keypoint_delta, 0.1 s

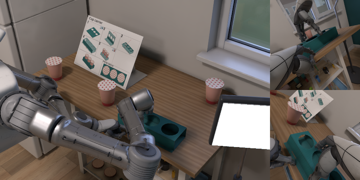R 31 1029 1167, 0 100 0, 20 0 98, 104, tips 9 -10 133, 25 112 135, 7 112 135, -12 113 131. L -79 1125 1133, 36 93 1, -79 31 -54, 0, tips 27 -85 102, 31 -121 130, 5 -43 70, -11 -41 63. Base. Camera 1108, 0 59 80, 100 0 0

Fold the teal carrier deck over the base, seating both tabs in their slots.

R501501500t500500500i500500500m500500500r500500500 L503509503488503496489505496t500500500i493534506m500500500r500500500 B500500500
